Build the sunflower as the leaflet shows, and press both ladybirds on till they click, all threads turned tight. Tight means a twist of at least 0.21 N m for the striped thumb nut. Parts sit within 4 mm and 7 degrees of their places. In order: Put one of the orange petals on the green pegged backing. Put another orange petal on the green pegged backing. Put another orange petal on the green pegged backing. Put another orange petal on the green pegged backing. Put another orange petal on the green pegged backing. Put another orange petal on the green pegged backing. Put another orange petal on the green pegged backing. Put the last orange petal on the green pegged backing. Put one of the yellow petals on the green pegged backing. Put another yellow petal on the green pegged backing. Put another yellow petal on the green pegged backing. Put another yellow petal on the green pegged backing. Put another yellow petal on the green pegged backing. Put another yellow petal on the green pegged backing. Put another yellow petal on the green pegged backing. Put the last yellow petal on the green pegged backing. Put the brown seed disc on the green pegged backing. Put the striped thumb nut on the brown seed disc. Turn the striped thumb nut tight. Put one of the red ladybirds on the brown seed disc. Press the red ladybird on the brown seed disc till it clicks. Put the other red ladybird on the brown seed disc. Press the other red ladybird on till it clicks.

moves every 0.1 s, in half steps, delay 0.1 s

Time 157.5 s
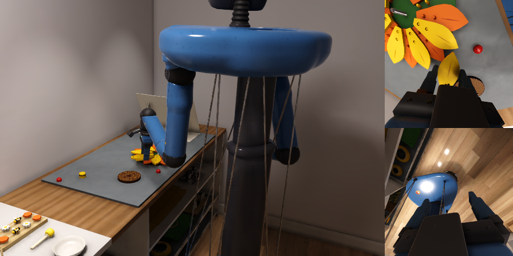C518 R575688653500600500591500541094e608629580 L449671654491599508526510404051e489637581

L572502551491574499500
L572506551491572499500
L572510551492572497500
L566518545493568495500
L558524539493560495500
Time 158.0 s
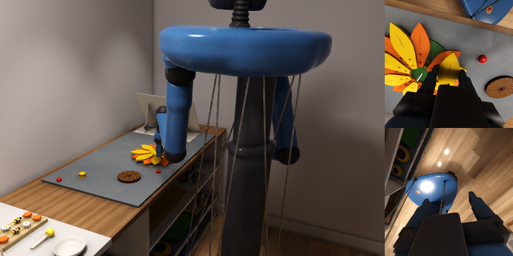C518 R575688653500600500591500541094e608629580 L467672666496600504464502407051e489636590

L545524530495544497500
L531520521498530496500
L518512512499520497500
L510508507499510497500
L505504503500504500500
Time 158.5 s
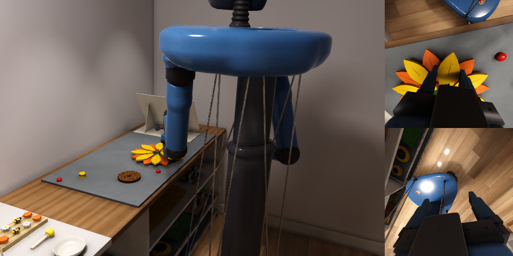C518 R575688653500600500591500541094e608629580 L478678674500600500431500427051e490635596

hold
hold
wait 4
L498502499500498500500
L497506501
L497510501500498500500
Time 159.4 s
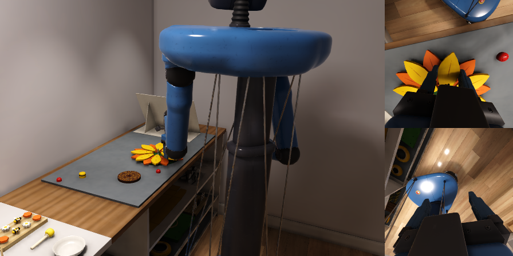C518 R575688653500600500591500541094e608629580 L478679674500600500430500428051e490635597

L500510500
L500510500
L500508500
hold
L498502499
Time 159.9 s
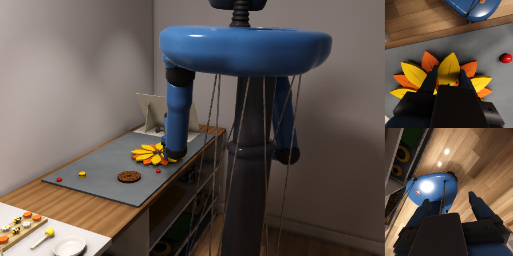C518 R576688653500600500591500541094e608629580 L478681675500600500431500428051e490635596

hold
hold
L500500500500500500510
L500500500500500500509
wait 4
L500496500
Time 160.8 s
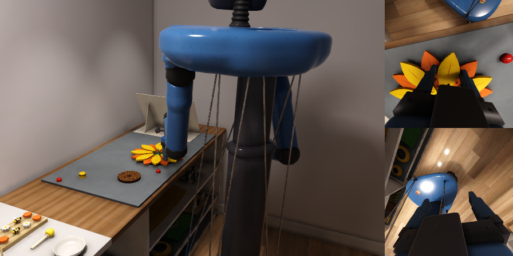C518 R575688653500600500591500541094e608629580 L478682675500600500431500428060e490635596

L500484500
L498472496500498500500
L485476483500492500500
L469488467498486499534
L453494448498478499500
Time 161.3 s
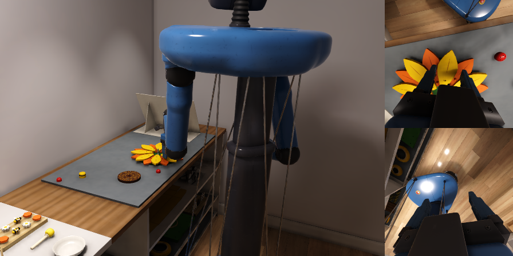C518 R575688653500600500591500541094e608629580 L477677673500600501433500426060e489635595

L441496433500470500500
L432498422500464500500
L428500417500464500500
L427500416499464502500
L424500417499462502500
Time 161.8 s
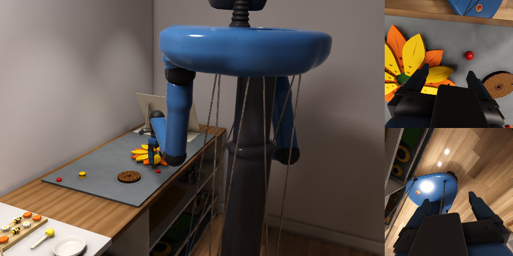C518 R575688653500600500591500541094e608629580 L460676655501600501456501410094e489637583

L424502417499462502500
L425502418497462501500
L431502424497464501500
L438504431499470502500
L451506447499476502500
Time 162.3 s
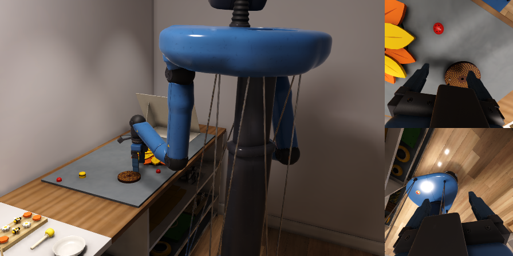C518 R575688653500600500591500541094e608629580 L440677632501600500490500400094e492638575

L465506462499482502500
L479504478499490502500
L489502488
L495500494500498500500
hold
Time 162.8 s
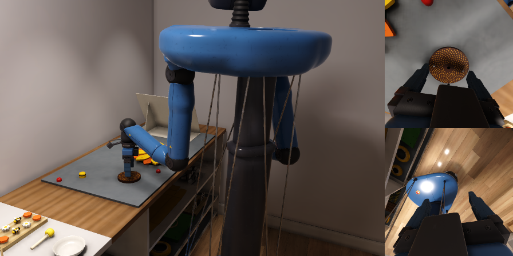C518 R575688653500600500591500541094e608629580 L432678623500600500504500400094e492638574

hold
hold
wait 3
L501510503499502502500
L501522503
L499524502
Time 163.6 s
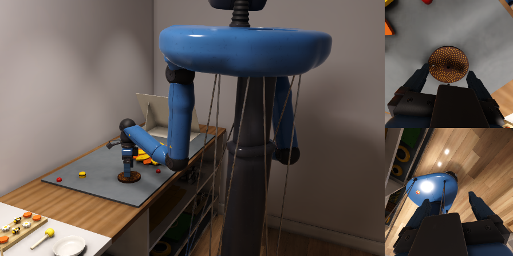C518 R575688653500600500591500541094e608629580 L432679623500600500504500400094e492638574

L500520500500500500480
hold
L500502500
hold
L500500500
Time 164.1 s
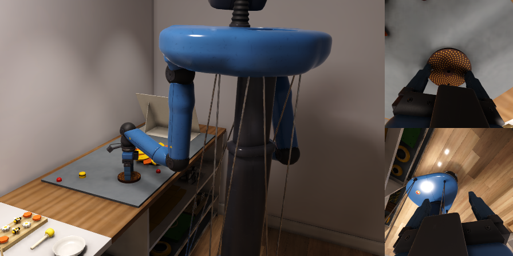C518 R575688653500600500591500541094e608629580 L432683623500600500504500400085e493638573

hold
L500498500
L500486500
L501474503
L508470520500502500500
L516470540500508500500
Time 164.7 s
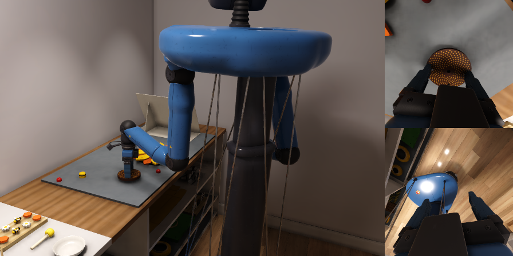C518 R575688653500600500591500541094e608629580 L432680624500600500504500400084e492638574

L525470566500512500500
L534474589500516500500
L541478603500518500500
L545482611501520498500
L547484616501520498500
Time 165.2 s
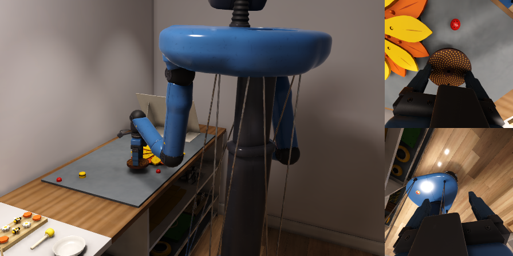C518 R575688653500600500591500541094e608629580 L441673646499600499490499400084e486637582

L547484616501520498500
L547484616501520498500
L545484615503520499500
L542490606502518501500
L538496594500516500500
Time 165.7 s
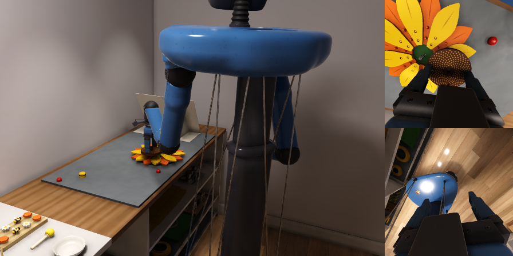C518 R575688653500600500591500541094e608629580 L453669677499600500471499404084e481632603

L528502572501514498500
L518508551503510499500
L511510530
L504504515500502500500
L501502506500502500500
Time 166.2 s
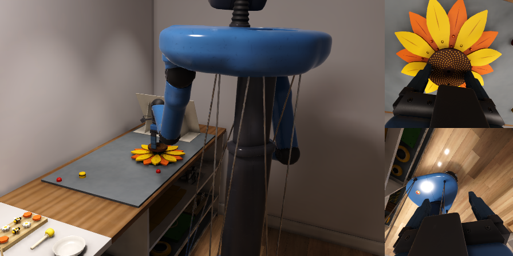C518 R575688653500600500591500541094e608629580 L459670692499600500463500407084e481626616

hold
hold
L500498500
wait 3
L501500498
L503504499
L503508499
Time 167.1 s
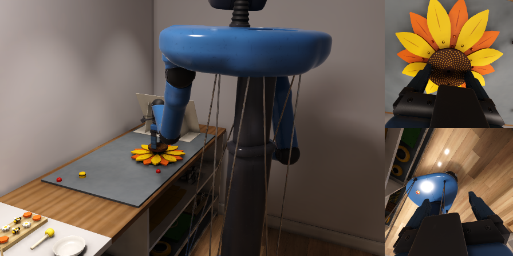C518 R575688653500600500591500541094e608629580 L460671693499600500462500407084e481626617

L500510500
L500510500
L500510500
L500510500
L500510500
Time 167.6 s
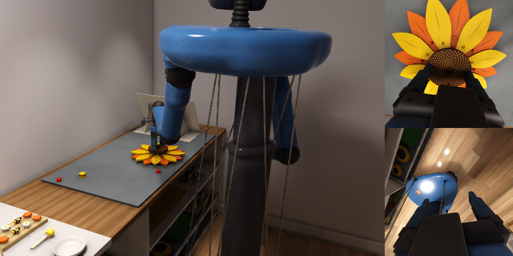C518 R575688653500600500591500541094e608629580 L460673693500600500462500407084e481626617

L500510500
L501510498
L501510498
L500508500
L500504500
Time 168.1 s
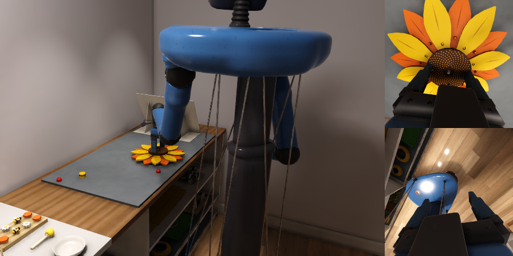C518 R575688653500600500591500541094e608629580 L460677693499600500462500407084e481626616

hold
hold
L500500500500500500510
L500500500500500500509
hold
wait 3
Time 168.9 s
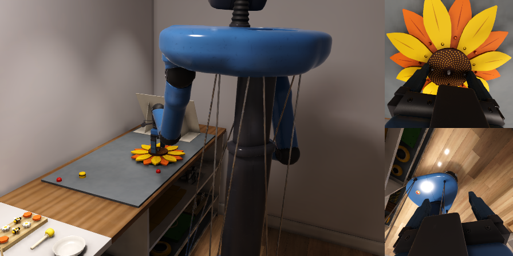C518 R575688653500600500591500541094e608629580 L460677693499600500462500407093e481626616

L500492500
L500478500
L493472493500494500500
L479482481500484500500
L462494467500470500460
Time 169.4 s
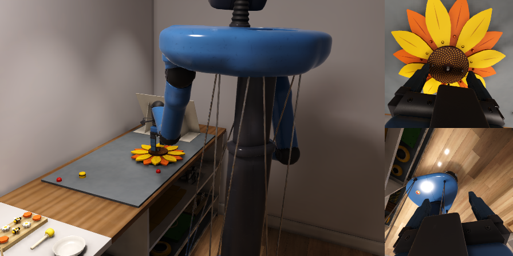C518 R575688653500600500591500541094e608629580 L459673692499600500464500407093e481626616

L443498452500454500460
L431498441500444500460
L426500435500440500500
L421502434500436500470
L420502433500434500500
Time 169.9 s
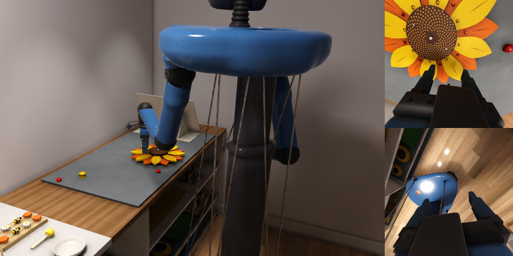C518 R575688653500600500591500541094e608629580 L442672677500600500513500401058e477629608

L421502432500436500500
L421504432500436500500
L421504432500436500500
L421502432499434502500
L421502432499434502500
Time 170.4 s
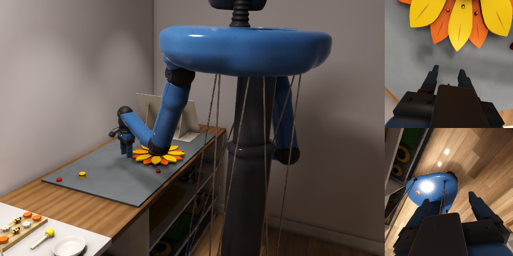C518 R575688653500600500591500541094e608629580 L419673658500600501569500427050e471631599

L418504432500436500500
L420504433500436500500
L422502433499436502500
L421502432499436502500
L421504432500436500500
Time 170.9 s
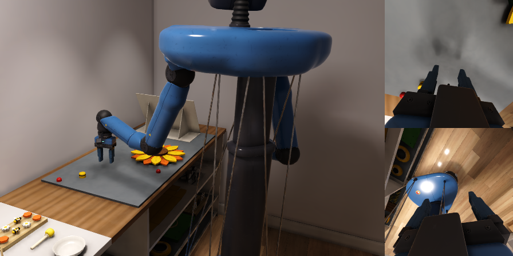C518 R575688653500600500591500541094e608629580 L397674640500600501598500481050e463630595

L423504435500438500500
L430504440500442500500
L440504449499452502500
L455506462499464502500
L471504475500476500500
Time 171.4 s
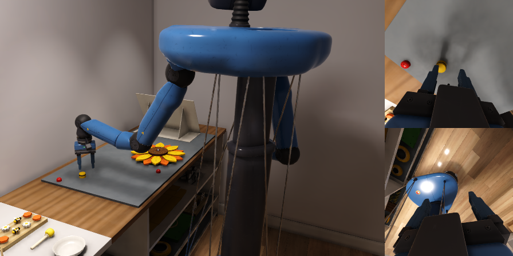C518 R575688653500600500591500541094e608629580 L378676623500600500594500534050e452626591

L483502486500486500500
L493500493
L499500497499498502500
hold
L502500501500500500500
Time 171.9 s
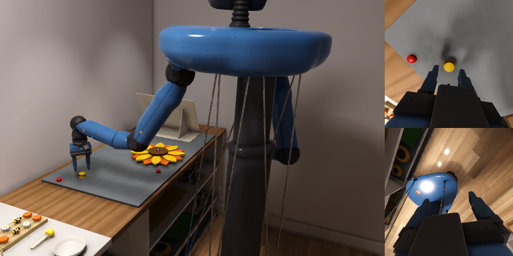C518 R575688653500600500591500541094e608629580 L375676621499600500590501543050e449625591

hold
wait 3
L499508502500498500500
L498518503498496499500
L499526502
L500530500
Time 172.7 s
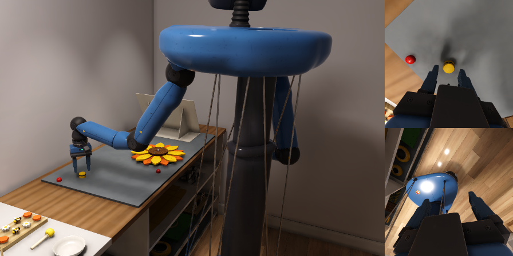C518 R575688653500600500591500541094e608629580 L375678621500600500590500544050e449624591

L500524500
L500514500500500500471
L500506500
hold
hold
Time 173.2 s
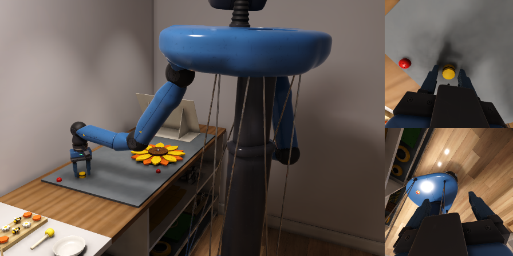C518 R575688653500600500591500541094e608629580 L375684621500600499590500544050e449624591

hold
hold
L500498500
L500486500
L502474501500498500500
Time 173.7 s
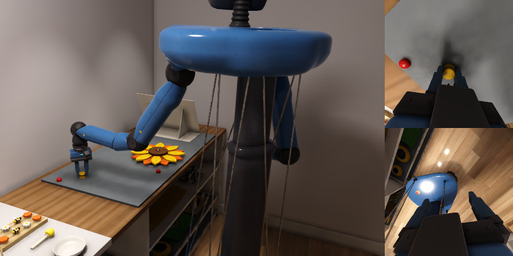C518 R575688653500600500591500541094e608629580 L375684621500600499590500544030e449624591

L514476512500488500500
L532482527500474500500
L550484541500458500500
L563484553500446500500
L572486561501438498500
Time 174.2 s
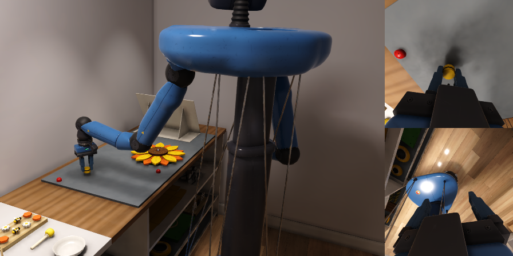C518 R575688653500600500591500541094e608629580 L381678627500600500579500561030e453626592

L578486567501432498500
L580490567500430500500
L580490567500430500500
L580490567503428499500
L579492568503428499500
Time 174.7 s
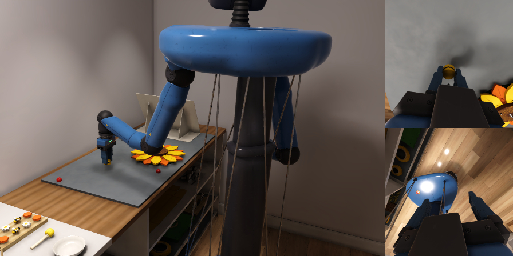C518 R575688653500600500591500541094e608629580 L402675644500600499529501596030e464630596

L579492568501430498500
L579490568501430498500
L580492567500430500500
L580492567500430500500
L579490568501430498500
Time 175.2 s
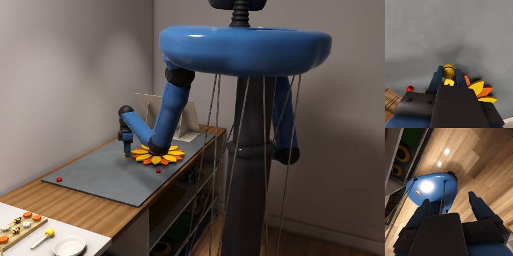C518 R575688653500600500591500541094e608629580 L422673661500600500469500595030e472631601

L579490568501428498500
L580492567500428500500
L579494566502430501500
L572496561503436499500
L565500554501442498500
